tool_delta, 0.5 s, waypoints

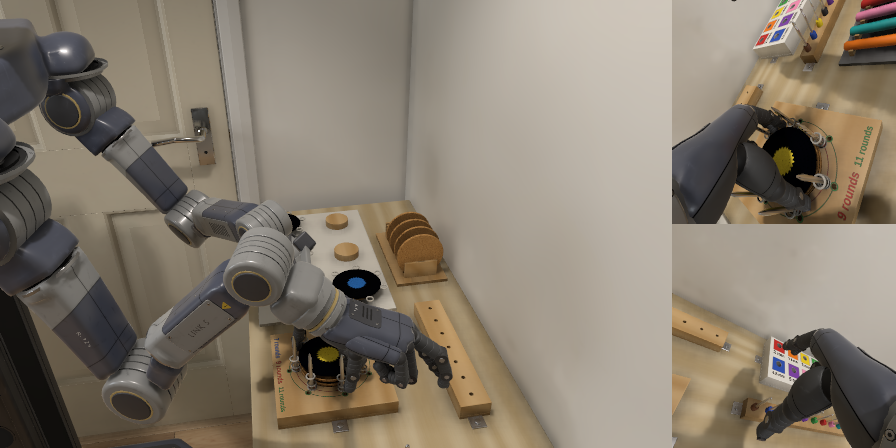R 61 527 508, 20 98 -2, 98 -21 -7, 96, tips 15 -12 123, 24 104 125, 6 106 126, -10 41 66, -21 39 60. L -34 647 679, 0 100 0, -86 0 50, 95, tips 15 8 124, 24 -100 126, 6 -102 125, -10 -42 59, -21 -40 54. Base. Camera 704, -1 50 86, 100 3 0

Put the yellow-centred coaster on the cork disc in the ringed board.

Rt500500500i500501499m500500500r500500500l500500500 L500496501500500500501t499505499i500496499m500496500r500500502l500500502 B500500500
